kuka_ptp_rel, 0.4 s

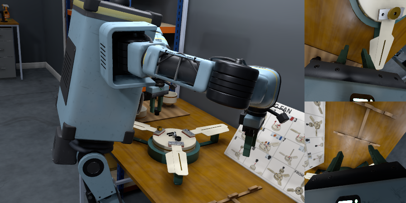R joints 103 73 -107 115 -96 77 -88, 381 -379 205, 0 0 -100, -76 -65 0, 74. L joints 109 37 -133 135 68 -58 -146, 267 177 134, -2 -1 -100, -92 -40 2, 37. Torso joints 506. Base. Camera -259 -1112 668, 34 88 -34, 94 -34 6

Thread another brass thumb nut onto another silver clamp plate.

R: PTP_REL {A1 -0.21, A2 -0.23, A3 -0.13, A4 -0.22, A5 0.00, A6 -0.12, A7 0.01}
L: PTP_REL {A1 -8.44, A2 23.22, A3 7.10, A4 -2.12, A5 -2.46, A6 -5.20, A7 4.24}
L: GRIP(37.2)
SET_torso({t1 0.8})
